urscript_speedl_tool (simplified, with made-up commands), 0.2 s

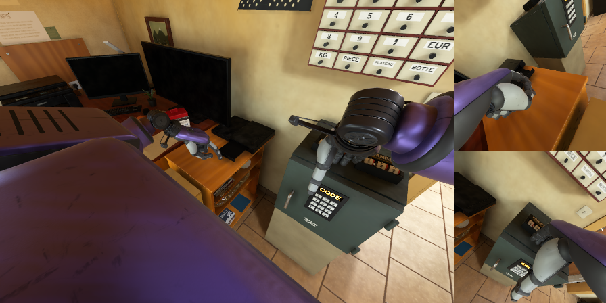R 345 465 414, 0 100 0, 65 0 76, 168, tips 26 -18 216, 37 182 218, 7 183 219, -22 184 213, -49 181 180. L -160 690 708, 3 100 1, -93 4 -36, 0, tips 58 -136 165, 50 -192 212, 10 -70 112, -17 -66 103, -38 -65 96. Camera 1456, -1 66 75, 100 1 0

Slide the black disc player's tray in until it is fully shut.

right: speedl(in_tool([0.000, 0.000, 0.000, 0.00, 0.00, 0.00]), a=5)
right: rq_move(0)
right: set_thumb([0.000, 0.000, 0.000])
right: set_index([0.000, 0.000, 0.000])
right: set_middle([0.000, 0.000, 0.000])
right: set_ring([0.000, 0.000, 0.000])
right: set_little([0.000, 0.000, 0.000])
left: speedl(in_tool([-0.038, -0.074, 0.016, 0.00, 0.00, 0.00]), a=5)
left: rq_move(255)
left: set_thumb([0.000, 0.000, 0.000])
left: set_index([0.000, 0.000, 0.000])
left: set_middle([0.000, 0.000, 0.000])
left: set_ring([0.000, 0.000, 0.000])
left: set_little([0.000, 0.000, 0.000])
